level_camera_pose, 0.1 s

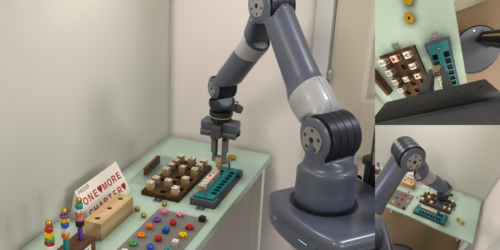R 110 754 1746, 0 100 0, 92 0 -40, 19. Base. Camera 836, 1 35 94, 100 -2 0
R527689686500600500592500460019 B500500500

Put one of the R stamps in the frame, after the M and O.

R527690686499600500592500460000
